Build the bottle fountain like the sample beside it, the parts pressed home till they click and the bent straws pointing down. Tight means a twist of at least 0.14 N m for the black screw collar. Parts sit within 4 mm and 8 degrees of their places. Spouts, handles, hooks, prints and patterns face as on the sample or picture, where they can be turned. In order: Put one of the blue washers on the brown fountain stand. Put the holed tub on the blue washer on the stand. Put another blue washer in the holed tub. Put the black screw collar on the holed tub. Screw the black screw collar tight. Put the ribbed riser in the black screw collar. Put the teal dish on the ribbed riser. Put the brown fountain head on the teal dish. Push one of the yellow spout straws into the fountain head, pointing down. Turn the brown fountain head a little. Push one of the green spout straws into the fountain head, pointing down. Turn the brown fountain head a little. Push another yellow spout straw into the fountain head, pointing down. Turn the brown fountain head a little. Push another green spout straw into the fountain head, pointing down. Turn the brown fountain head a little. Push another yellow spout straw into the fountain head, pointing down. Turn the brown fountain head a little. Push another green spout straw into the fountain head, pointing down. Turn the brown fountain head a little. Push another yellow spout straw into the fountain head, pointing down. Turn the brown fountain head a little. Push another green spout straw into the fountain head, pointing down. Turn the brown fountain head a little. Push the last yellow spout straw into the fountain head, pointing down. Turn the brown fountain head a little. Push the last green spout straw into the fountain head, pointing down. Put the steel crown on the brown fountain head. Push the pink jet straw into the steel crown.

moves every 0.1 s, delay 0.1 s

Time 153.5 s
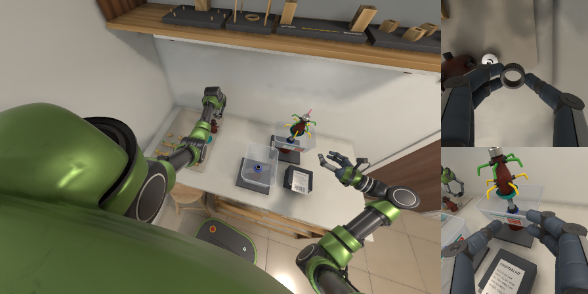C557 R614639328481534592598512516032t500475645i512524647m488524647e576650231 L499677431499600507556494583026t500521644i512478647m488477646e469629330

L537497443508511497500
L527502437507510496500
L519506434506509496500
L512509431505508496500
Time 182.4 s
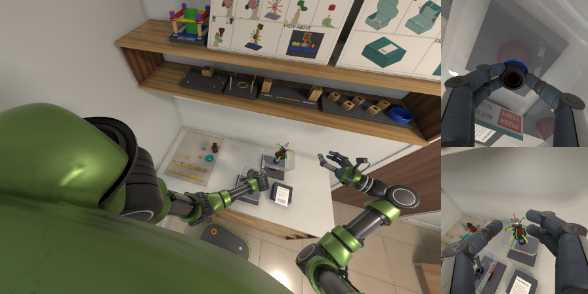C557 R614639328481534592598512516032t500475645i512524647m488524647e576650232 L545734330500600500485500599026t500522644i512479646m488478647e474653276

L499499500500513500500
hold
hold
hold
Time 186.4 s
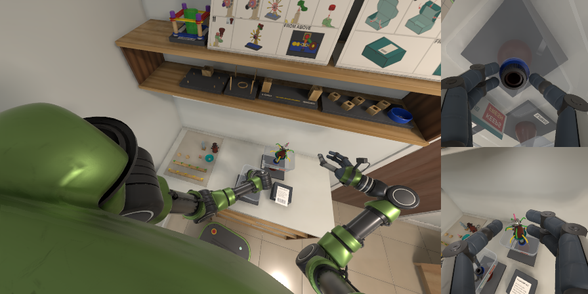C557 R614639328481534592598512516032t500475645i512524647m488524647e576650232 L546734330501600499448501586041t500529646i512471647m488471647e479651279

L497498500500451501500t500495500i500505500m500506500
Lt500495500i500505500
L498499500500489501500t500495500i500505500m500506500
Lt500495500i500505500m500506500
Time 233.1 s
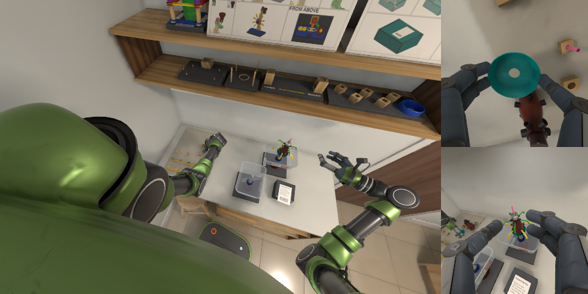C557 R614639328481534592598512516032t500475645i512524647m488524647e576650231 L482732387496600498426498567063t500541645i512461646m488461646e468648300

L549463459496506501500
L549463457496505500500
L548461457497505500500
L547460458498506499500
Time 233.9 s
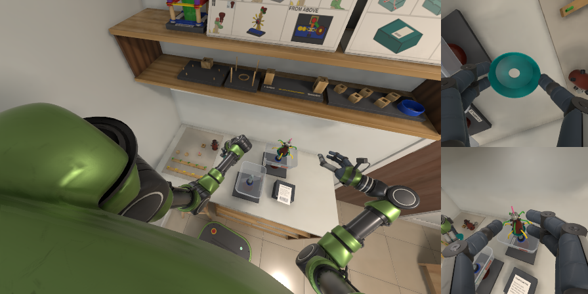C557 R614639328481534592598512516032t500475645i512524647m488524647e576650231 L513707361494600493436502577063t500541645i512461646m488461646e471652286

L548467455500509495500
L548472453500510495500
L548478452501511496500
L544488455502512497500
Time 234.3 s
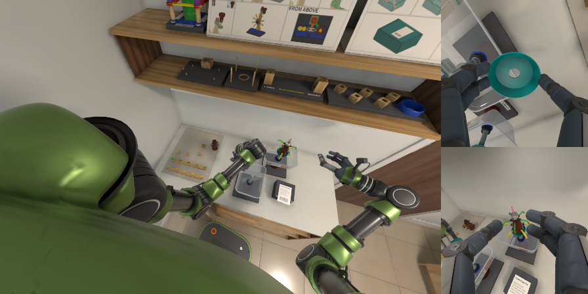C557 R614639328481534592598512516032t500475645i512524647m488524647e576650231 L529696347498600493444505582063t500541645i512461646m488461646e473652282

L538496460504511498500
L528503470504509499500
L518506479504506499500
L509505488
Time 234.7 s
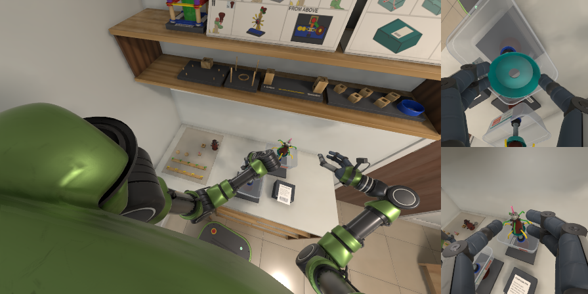C557 R614639328481534592598512516032t500475645i512524647m488524647e576650232 L542693334500600497454502589063t500541645i512461646m488461646e475652278

hold
hold
hold
L499503500
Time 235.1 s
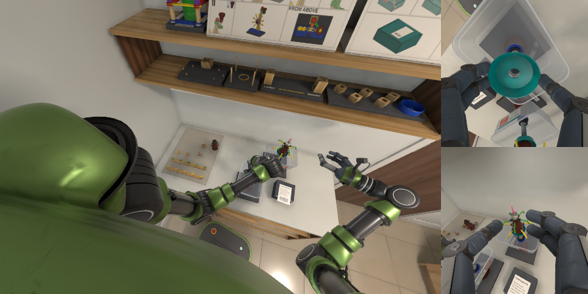C557 R614639328481534592598512516032t500475645i512524647m488524647e576650232 L545694331500600499457501590063t500541645i512461646m488461646e476652277

L499506500
L499507500
L499506500
L499505500
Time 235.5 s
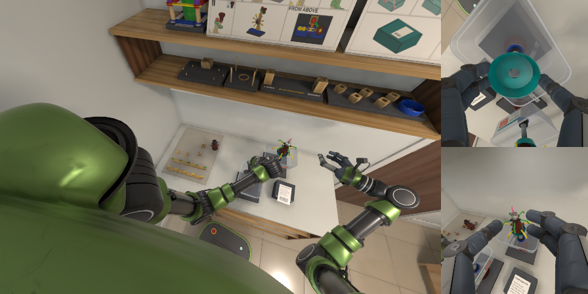C557 R614639328481534592598512516032t500475645i512524647m488524647e576650232 L545696331500600499457501590063t500541645i512461646m488461646e475652277

L498504500
hold
hold
hold
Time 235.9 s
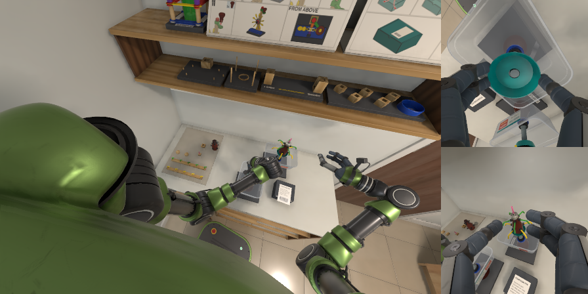C557 R614639328481534592598512516032t500475645i512524647m488524647e576650232 L545698331500600499457501590063t500541645i512461646m488461646e475652277

hold
L499503499
L499507499
L499512499
L499515500
L499515500
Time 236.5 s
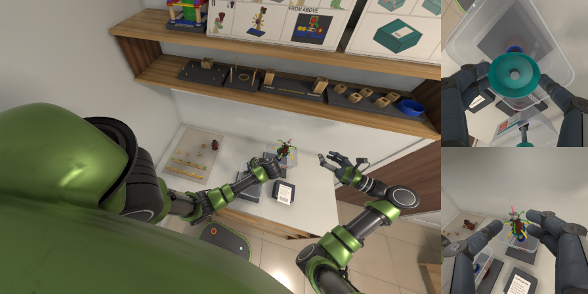C557 R614639328481534592598512516032t500475645i512524647m488524647e576650232 L545700331500600499457501590063t500541645i512461646m488461646e475652277

L499513500
L499508500
Lt500493500i500506500m500506500
Lt500498500i500502500m500502500
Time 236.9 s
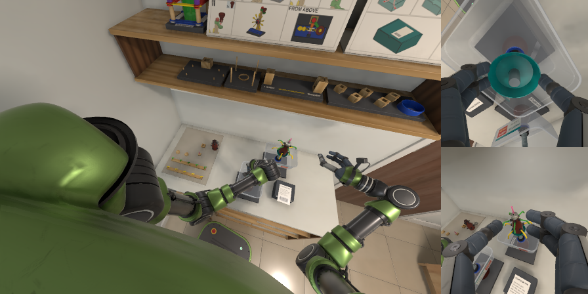C557 R614639328481534592598512516032t500475645i512524647m488524647e576650232 L545704331500600499457501590063t500541645i512461646m488461646e475652277

Lt500501500i500499500m500499500
Lt500502500i500498500m500498500
Lt500503500i500496500m500496500
Lt500504500i500496500m500496500
Lt500503500m500496500
Li500498500
L499499499
L499496499
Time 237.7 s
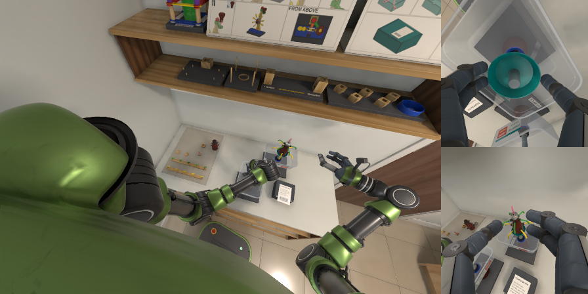C557 R614639328481534592598512516032t500475645i512524647m488524647e576650232 L545705332501600499457501590073t500546645i512456646m488456647e475652277

L499491499
L498483500499500500500
L497476502
L494472509498499500500
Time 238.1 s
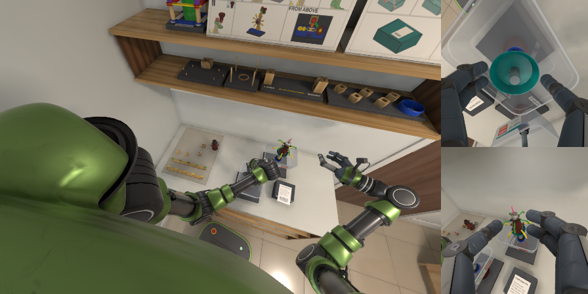C557 R614639328481534592598512516032t500475645i512524647m488524647e576650232 L544701331500600499457501590073t500546645i512456646m488456647e475652277

L488472518497497501500t500495500i500504500m500504500
L481479531496495501500t500487500i500512500m500512500
L473487542495494502500i500512500m500512500
L468497550495493502500t500488500i500512500m500512500
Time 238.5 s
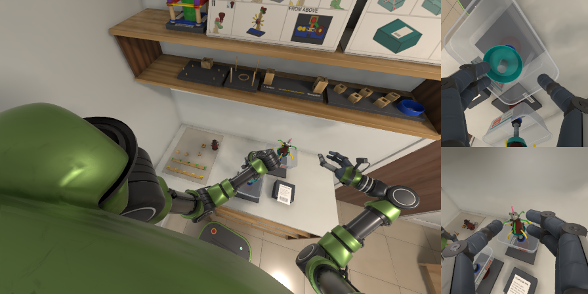C557 R614639328481534592598512516032t500475645i512524647m488524647e576650232 L541693338500600495454504589060t500538645i512462647m488462647e476652280

L464505554496493503500t500489500i500512500m500512500
L462511555497494503500t500497500i500502500m500503500
L461514555498494503500t500498500i500502500m500502500
L460516554499495503500t500499500i500501500m500501500
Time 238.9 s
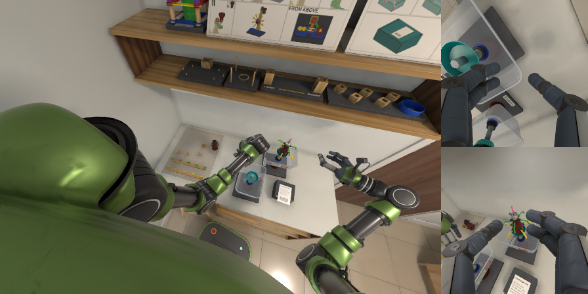C557 R614639328481534592598512516032t500475645i512524647m488524647e576650231 L530695355497599490447507585040t500528645i512472647m488472647e477650287

L461517554499496503500t500494499i500505499m500505499
L461518553499498502500t500499500i500501500m500501500
L461518554499498501500t500496499i500503499m500503499
L460517553t500500501i500501500m500501500
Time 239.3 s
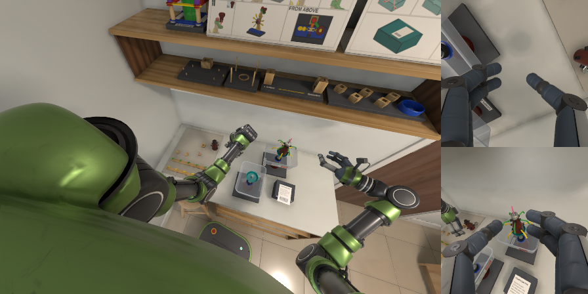C557 R614639328481534592598512516032t500475645i512524647m488524647e576650231 L517701373495599488443507582035t500526645i512474646m488474646e477648295

L460516553501499499500t500498500i500502500m500502500
L459514553502499498500t500495499i500504500m500504500
L458514552503498497500t500501500i500501500m500500501
L456515551503498497500
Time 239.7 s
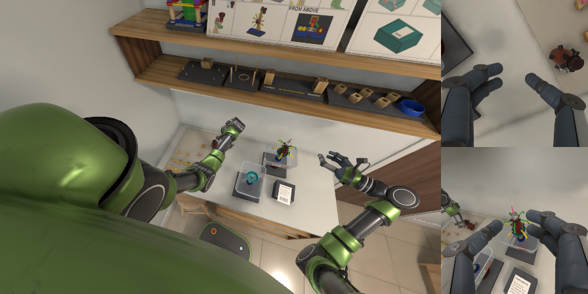C557 R614639328481534592598512516032t500475645i512524647m488524647e576650231 L505706390496599487442508581029t500523645i512477646m488477646e476644305

L456516548503498496500
L459518542504498495500i500499501
L464519535504498495500
L474518524503498496500
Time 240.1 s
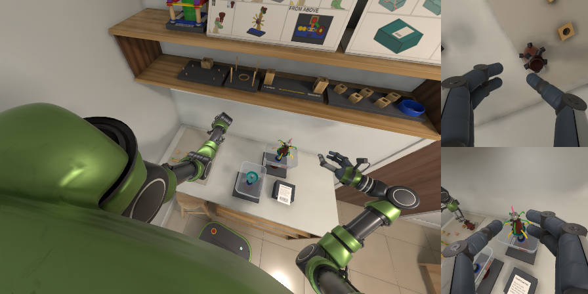C557 R614639328481534592598512516032t500475645i512524647m488524647e576650231 L491712406501600490441509580033t500526645i512476646m488476647e473639316

L483514515503498496500
L491508507
hold
hold
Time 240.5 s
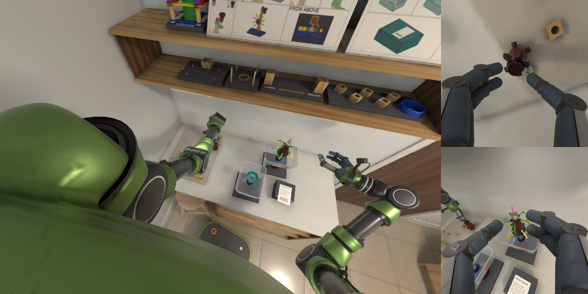C557 R614639328481534592598512516032t500475645i512524647m488524647e576650231 L486717411505600493440509579033t500526645i512476647m488476647e471636321

hold
L499503499
L499508499
L499514499
L499518499
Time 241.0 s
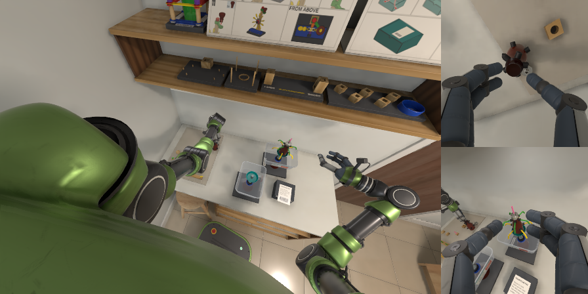C557 R614639328481534592598512516032t500475645i512524647m488524647e576650231 L486718412505600493440509579033t500526645i512476647m488476647e470635322

L499517499
L499513499
hold
hold
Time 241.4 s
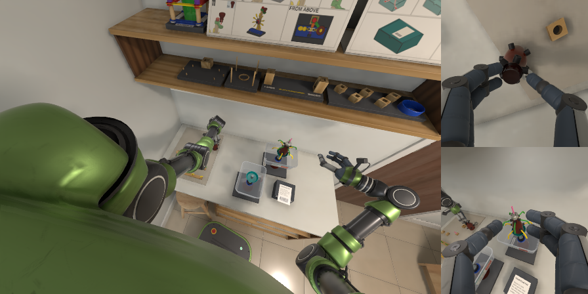C557 R614639328481534592598512516032t500475645i512524647m488524647e576650231 L486724412505600493440509579033t500526645i512476647m488476647e471633325

hold
Lt500496501i500505500m500505500
Li500506500m500506500
Lt500495500i500506500
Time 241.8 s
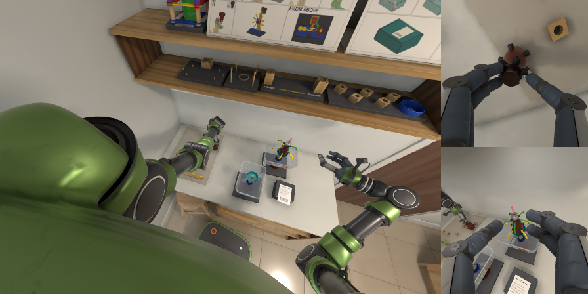C557 R614639328481534592598512516032t500475645i512524647m488524647e576650231 L486724412505600493440509579030t500524646i512477647m488477647e471633325

Lt500494500i500506500m500506500
Lt500494500i500506500m500506500
Lt500499500i500501500m500506500
Lt500493497i500506498m500505498
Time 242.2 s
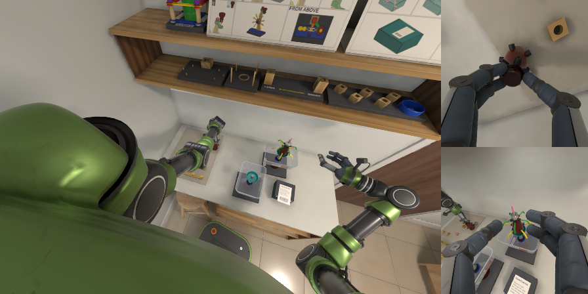C557 R614639328481534592598512516032t500475645i512524647m488524647e576650231 L486724412505600493440509579021t500520647i512482648m488483648e471632325

Lt500482492i500514494m500513494
Lt500472486i500521491m500519491
Lt500477490i500516494m500515494
Li500516494m500515494
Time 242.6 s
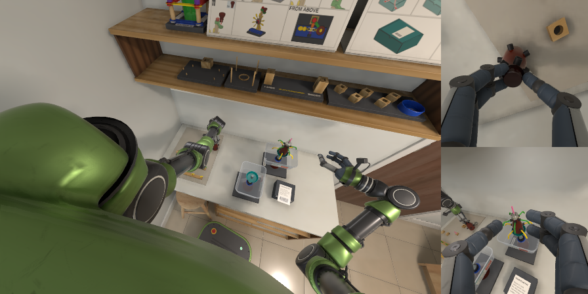C557 R614639328481534592598512516032t500475645i512524647m488524647e576650231 L486724412505600493440509579019t500520646i512484646m488485646e471633325

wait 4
L500499498
hold
hold
hold
L499495498
L500491498
L501483496499500501500
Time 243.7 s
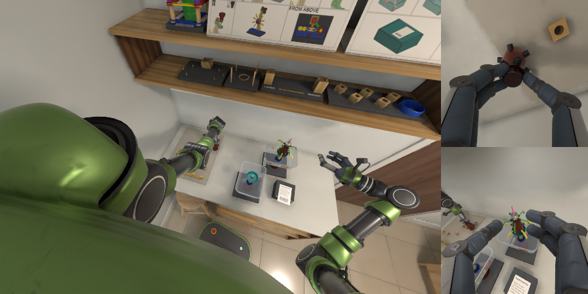C557 R614639328481534592598512516032t500475645i512524647m488524647e576650231 L486724412505600493440509579019t500520646i512484646m488485646e471633325

L504475493499501502500
L511466487498502504500
L518462479497503506500
L527460470497504507500t500476489i500517493m500516494
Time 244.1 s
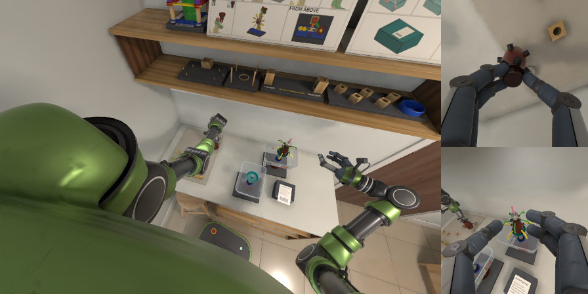C557 R614639328481534592598512516032t500475645i512524647m488524647e576650231 L488716409503600492440508580019t500520646i512484646m488485646e471636320

L533462461496504507500t500473487i500520492m500518492
L537465455497505507500t500471485i500522491m500520491
L538467451497505506500t500469484i500523490m500521490
L537469449498505506500
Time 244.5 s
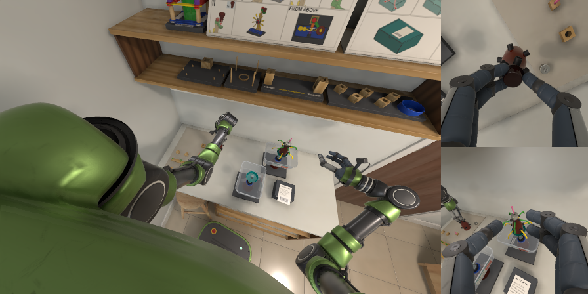C557 R614639328481534592598512516032t500475645i512524647m488524647e576650231 L498704397494599489444506582018t500520646i512484646m488485646e474641312

L535469448499504505500
L534469447500504503500
L533468447500504502500
L533468447501504501500
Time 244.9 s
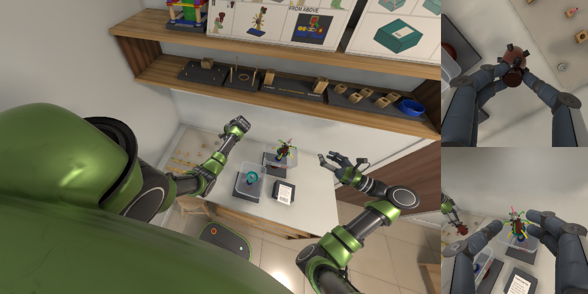C557 R614639328481534592598512516032t500475645i512524647m488524647e576650231 L510694381488599489448503585018t500520646i512484646m488485646e477645301

L533468448501505500500
L534469448502505498500
L536471448502506497500
L536473447502506496500
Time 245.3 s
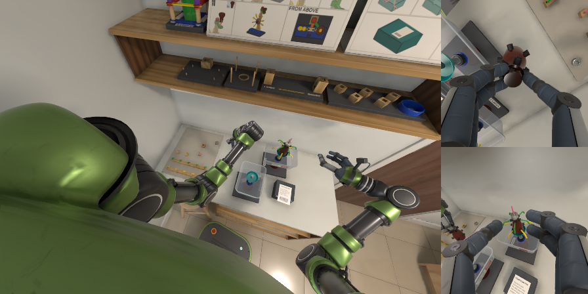C557 R614639328481534592598512516032t500475645i512524647m488524647e576650231 L521684364488599492452501588018t500520646i512484646m488485646e478648293

L537475447502507495500
L537477446502508494500
L537480447501509493500
L534485450501509493500
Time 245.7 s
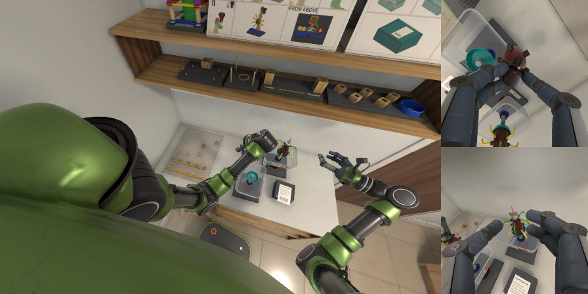C557 R614639328481534592598512516032t500475645i512524647m488524647e576650231 L533676347493600496460501592018t500520646i512484646m488485646e479650286

L529491456501509493500
L521496466501507494500
L514499477500505495500
L507500487500503497500
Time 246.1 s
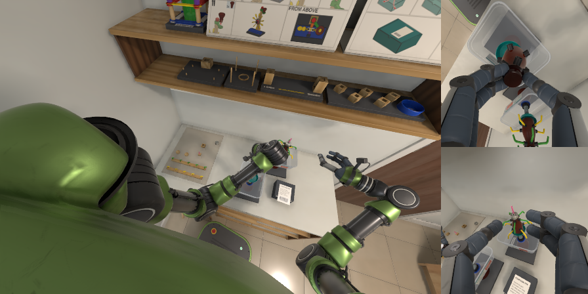C557 R614639328481534592598512516032t500475645i512524647m488524647e576650232 L543673334500600498469502595018t500520646i512484646m488485646e479651280

hold
hold
hold
hold
hold
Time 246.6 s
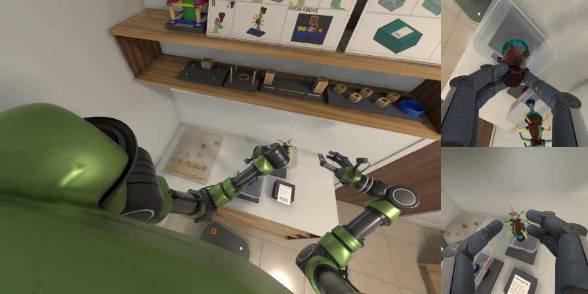C557 R614639328481534592598512516032t500475645i512524647m488524647e576650232 L545673332502600498471503596018t500520646i512484646m488485646e478651279

hold
L498500500
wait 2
L498503500
L498505501
L499506501501500501500
L499506500
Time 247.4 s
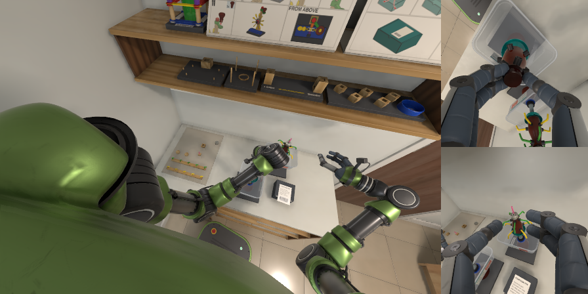C557 R614639328481534592598512516032t500475645i512524647m488524647e576650231 L544674332502600498471503596018t500520646i512484646m488485646e478651279

L499505499
L499504499
hold
L498501500
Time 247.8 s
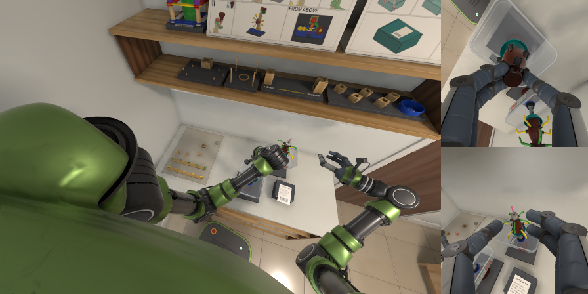C557 R614639328481534592598512516032t500475645i512524647m488524647e576650231 L544676332501600498471502596018t500520646i512484646m488485646e478651279

hold
hold
hold
L499502500
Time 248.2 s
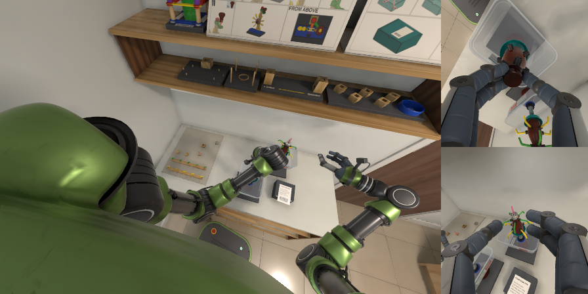C557 R614639328481534592598512516032t500475645i512524647m488524647e576650231 L544676332501600498471502596018t500520646i512484646m488485646e477651279

L499505500
L499509500
L499513500499500500500
L498515499
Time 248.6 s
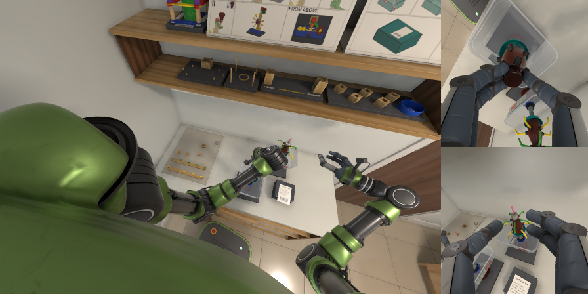C557 R614639328481534592598512516032t500475645i512524647m488524647e576650232 L545678332501600499470502596018t500520646i512484646m488485646e477652279

L498516499
L498515499
L498516499
hold
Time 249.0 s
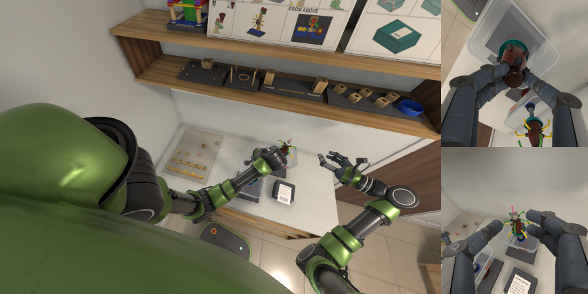C557 R614639329481534592598512516032t500475645i512524647m488524647e576650232 L545680333501600498470502595018t500521646i512485645m488486645e477652279

hold
hold
R496502501501499497500 L498506499
R491504502503498494500 L498502500t500469484i500521492m500519492
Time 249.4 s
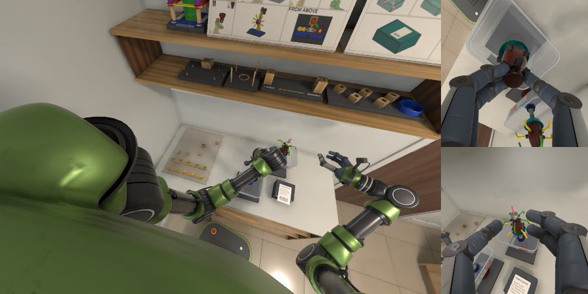C557 R614639329481534592598512516032t500475645i512524647m488524647e576650233 L545680333501600498470502595018t500521646i512485645m488486645e477652279

R482509504506496488500 L498501500t500476489i500514495m500513495
R474512505509493482500 L498500500t500491496i500502499m500500499
R466516505511490476500 L498497499t500502499i500493501m500492501
R461519506512488472500 L498493499500499499500t500504500i500492501m500490502
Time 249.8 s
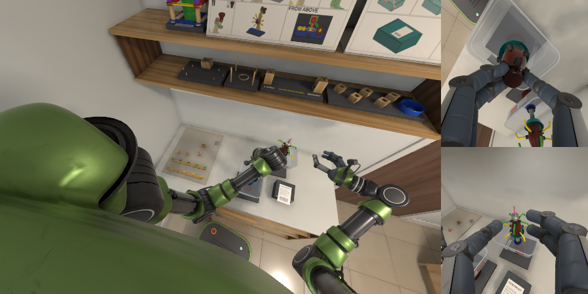C557 R609642330481530593598497521032t500475645i512524647m488524647e573651231 L545680333501600497470503595019t500520645i512484646m488485645e477652279

R459520506512486470500 L498486499500498498500t500506500i500492501m500490501
R458520506512484469500 L498480499500496495500t500504501m500495501
R459519505512482469500 L498478500499491491500i500498500m500499500
R460519505511481469500 L496480500499486486500t500496500i500504500m500504500
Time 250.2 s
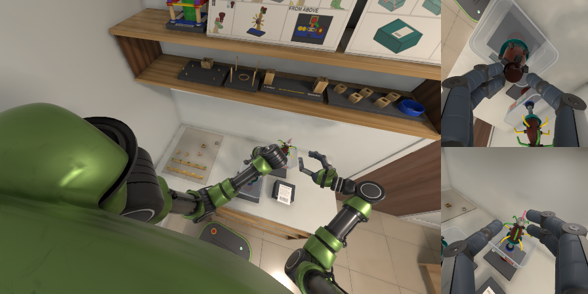C557 R596649332476525594587462533032t500475645i512524647m488524647e566653228 L545676332504600497468504595033t500525645i512476647m488475647e477652279

R462519504510480469500 L493486500498479481500t500495500m500505500
R463519504509479470500 L490492500496475478500t500494500i500505500m500505500
R464518503508479470500 L487497501495472477500t500495500i500505500m500505500
R466517503507478471500 L485499502494470477500t500499500i500501500m500501500
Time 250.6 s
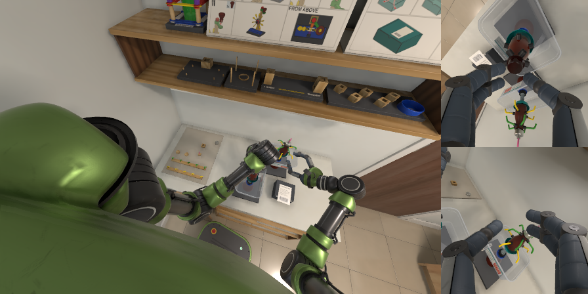C557 R584655333463524590559432543032t500475645i512524647m488524647e562654227 L543672333525597498449515585023t500520646i512480646m488480647e473653278

R468516502507477471500 L482502502493469479500t500492497i500506498m500506498
R469516502506476472500 L481504502493468480500t500498500i500502500m500502500
R471515501506476472500 L479506502492467481500t500492497i500505498m500506498
R472514501505476472500 L478507502491467482500t500487495i500510497m500510497
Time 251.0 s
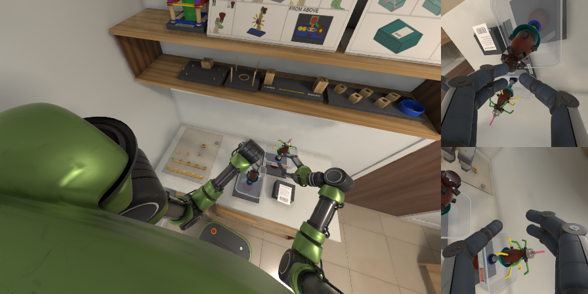C557 R573661334450532581522415547033t500475645i512524647m488524647e561654228 L539672334547588504429535561014t500515644i512484646m488484646e464654274

R474513500504475472500 L477508502490467484500t500499500i500501500m500501500
R475511500503475472500 L476509503490466485500t500506503i500497502m500497502
R477510500503474473500 L476511503490466486500t500510504
R478509499502474473500 L476512504489465486500
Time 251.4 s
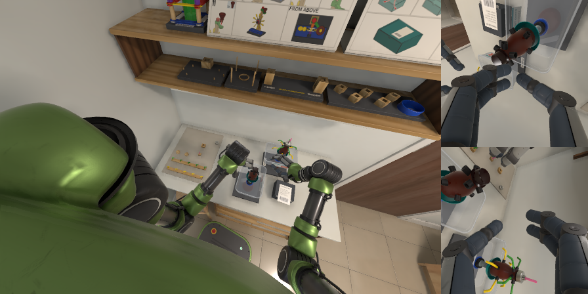C557 R565666334442545567482412544033t500475645i512524647m488524647e560653230 L532675335559579515421554527010t500513644i512486646m488486646e456655268

R479508499502474474500 L475513503489465487500
R479506499501474474500 L475513503488465488500
R480505499500473474500 L475514503488465489500
R480503499500473474500 L476515504488465489500
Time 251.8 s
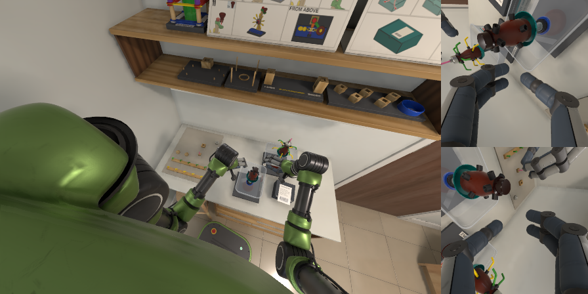C557 R558669334440562550445422531033t500475645i512524647m488524647e558653234 L524679337562573530427567489015t500517645i512484647m488485647e450655261

R481502499499473474500 L476516504488465489500
R482501498498474474500 L477516504488465490500
R483500498497474474500 L477516504487465490500
R484499498497474474500 L477517503487465491500
